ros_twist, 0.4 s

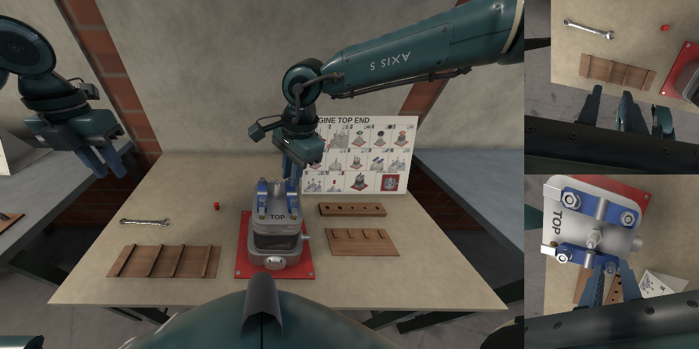R 426 -69 245, 1 0 -100, 87 49 1, 23. L 391 314 294, -1 0 -100, 0 -100 0, 29. Base. Head 0 41. Camera 114 0 527, 75 0 -66, 0 -100 0

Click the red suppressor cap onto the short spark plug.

right_twist: {linear: {x: -0.018, y: -0.089, z: 0.060}, angular: {x: 0.00, y: 0.00, z: 0.00}}
right_gripper: {position: 0.023}
left_twist: {linear: {x: 0.102, y: -0.114, z: -0.146}, angular: {x: 0.00, y: -0.02, z: -0.02}}
left_gripper: {position: 0.032}
cmd_vel: {linear: {x: 0.000, y: 0.000}, angular: {z: 0.000}}
head: {pan: 0.00, tilt: 0.00}
